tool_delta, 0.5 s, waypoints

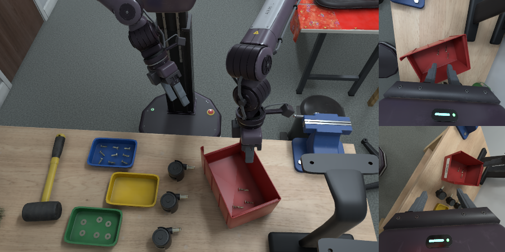R -63 715 570, 39 83 -39, 50 -55 -67, 75. L 130 731 388, 6 97 -22, -5 -22 -97, 26. Camera 936, -3 83 55, 100 4 0

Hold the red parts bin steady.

R503524536478503536493 L500500500
